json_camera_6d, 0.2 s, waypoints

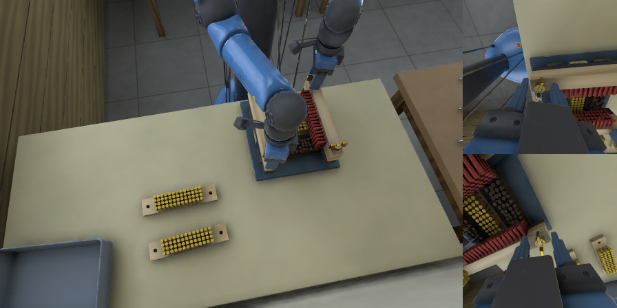R 106 6 716, 1 39 92, -12 92 -38, 46. L 250 -227 811, 1 39 92, -11 92 -38, 46. Base. Camera 789, -1 -39 -92
{"right": {"position": [0.106, 0.006, 0.716], "rotation": [0.993, 0.104, -0.056, -0.118, 0.916, -0.384], "gripper": 0.046}, "left": {"position": [0.250, -0.227, 0.811], "rotation": [0.993, 0.101, -0.056, -0.115, 0.916, -0.383], "gripper": 0.046}, "base": [0.000, 0.000, 0.000]}

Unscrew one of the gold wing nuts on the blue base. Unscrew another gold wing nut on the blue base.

{"right": {"position": [0.091, 0.010, 0.713], "rotation": [0.996, 0.080, -0.046, -0.092, 0.918, -0.385], "gripper": 0.046}, "left": {"position": [0.235, -0.223, 0.807], "rotation": [0.996, 0.077, -0.046, -0.088, 0.919, -0.385], "gripper": 0.046}, "base": [0.000, 0.000, 0.000]}
